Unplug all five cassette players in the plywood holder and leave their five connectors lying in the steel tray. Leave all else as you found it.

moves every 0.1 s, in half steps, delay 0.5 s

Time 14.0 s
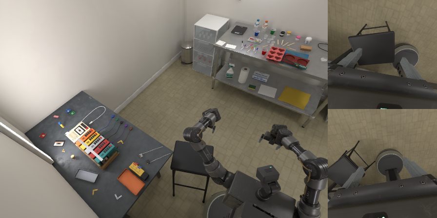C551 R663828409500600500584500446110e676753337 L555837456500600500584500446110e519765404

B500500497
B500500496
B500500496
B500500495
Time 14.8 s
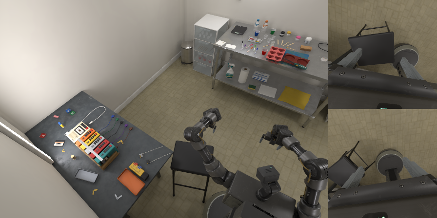C551 R664828409500600500584500446110e676753336 L557837457500600500584500445110e520765405

B500500493
B500500493
B500500493
B500500492
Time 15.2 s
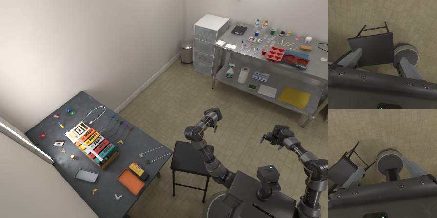C551 R665828408500600500583500444110e677753335 L559837458500600500583500444110e522765406

B500500491
B500500491
B500500502
hold
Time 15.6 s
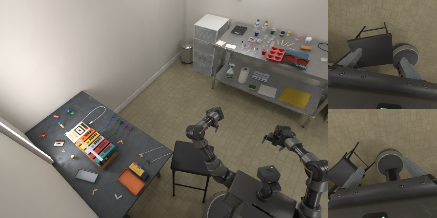C551 R667828407500600500582500443110e677753334 L562837459500600500582500442110e524765408

hold
hold
hold
hold
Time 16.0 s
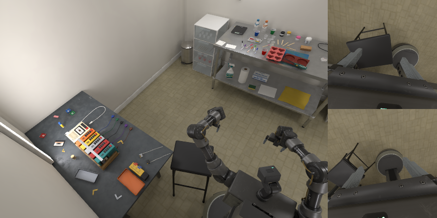C551 R669828405500600500581500441110e678753332 L565837459500600500580500441110e526765410

hold
hold
hold
hold
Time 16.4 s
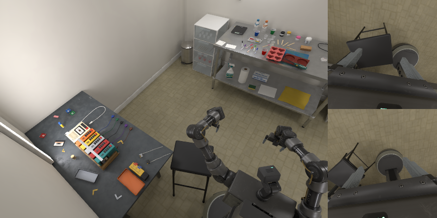C551 R668828406500600500581500442110e678753333 L564837459500600500581500441110e525765409

hold
hold
hold
hold
hold
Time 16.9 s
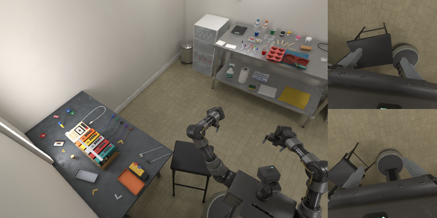C551 R668828406500600500581500442110e678753333 L564837459500600500581500441110e525765409

hold
B500500504
B500500508
B500500510
B500500507
B498500498
B489500496
B476500499
B462500505
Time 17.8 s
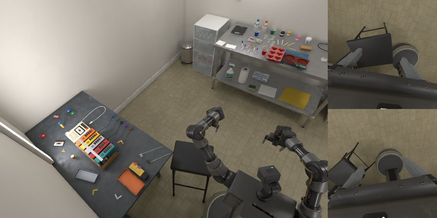C551 R667828406500600500582500443110e677753333 L562837458500600500582500442110e524765408

B451500508
B442499509
B438499510
B438500508
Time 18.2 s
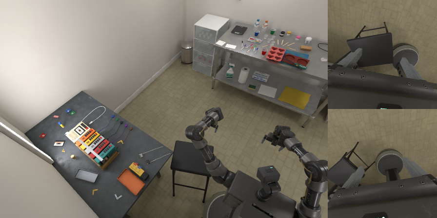C551 R666828406500600499582500443110e676753332 L561838458500600500582500443110e522765406

B441500507
B447500508
B457500507
B470500505
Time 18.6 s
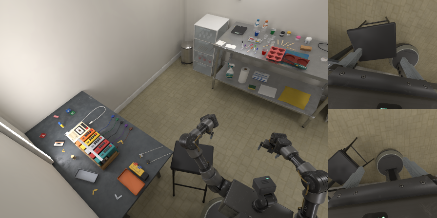C551 R653828391500600500583500445110e665753318 L547837440500600500583500444110e509765388

B485500503
hold
hold
B500500498
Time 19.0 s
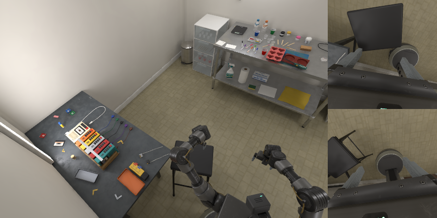C551 R637828371500600500584500447110e651753299 L530837418500600500584500446110e494765366

B499500490
B499500477
B500500461
R506502499 L505500502 B501500448
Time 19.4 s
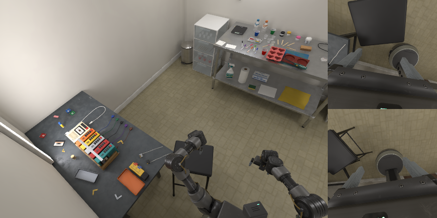C551 R632828365500600500585500447110e646753293 L524837411500600500585500447110e488765358

L507500501 B501500437
B500500430
B500500426
B500500424
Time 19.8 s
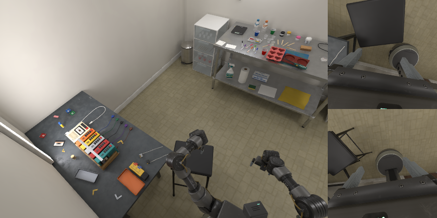C551 R634828363500600500583500445110e647753291 L528837412501600500583500445110e491765361

B500500425
R502500499 B500500432
B500500441
B500500452
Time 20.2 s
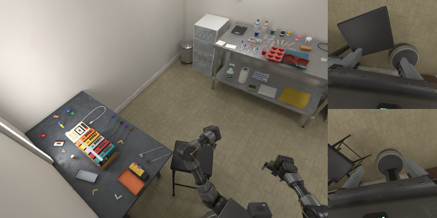C551 R652828352500600500573500431110e651753279 L556837419500600500572500431110e510765375

R498500501 B500500466
L496500502 B500500480
R499500503
R497498503 B503500501
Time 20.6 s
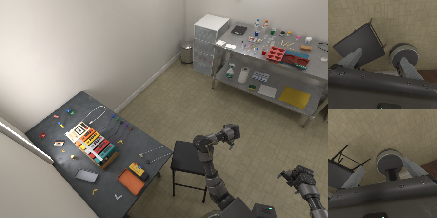C551 R669828335500600500556500417110e653753263 L590837421500600500556500417110e536765388

B506500505
L500500500 B510500507
B513500509
B517500511
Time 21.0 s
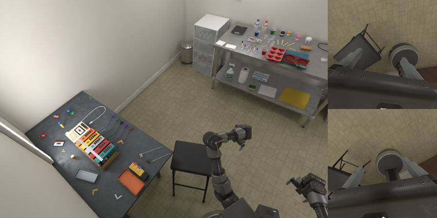C551 R676828325500600500547500412110e652753255 L607837419500600500547500412110e549765392

B521500513
B524500515
B527500517
B530501519
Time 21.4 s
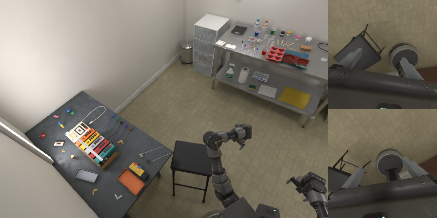C551 R677828327500600500548500412110e654753257 L607837420500600500547500412110e550765392

B533501521
R498500501 B537501522
B540501523
B543501526
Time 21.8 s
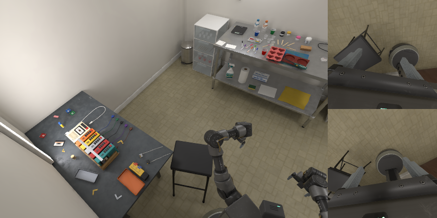C551 R682828335500600500551500414110e661753264 L608837425500600500550500414110e552765395

B546501528
L498500501 B548501529
B552501532
B554502533
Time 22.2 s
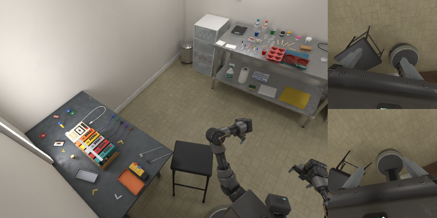C551 R690828347500600500556500417110e673753276 L610837433500600500556500417110e556765400

B557502535
B559502536
B561502536
B565502540
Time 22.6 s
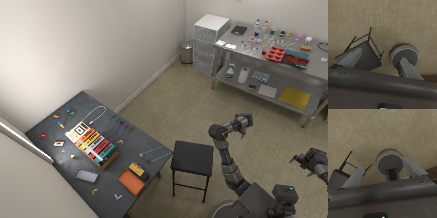C551 R699828365500600500562500422110e688753293 L613837445500600500562500422110e562765407

B566503540
B568503542
B569503541
B571503542
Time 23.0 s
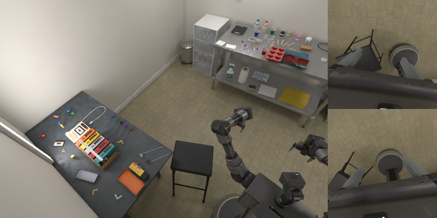C551 R709828389500600500570500429110e705753315 L615837459500600500570500428110e568765417

B572503543
B573503544
B574503545
B576504546
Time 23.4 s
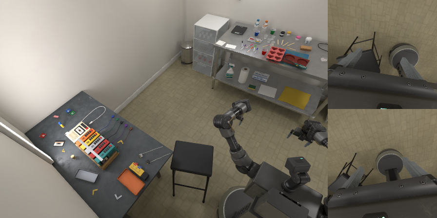C551 R716828418500600500578500438110e722753344 L615837476500600500578500437110e573765428

B577504546
B579504547
B579504546
B578504547
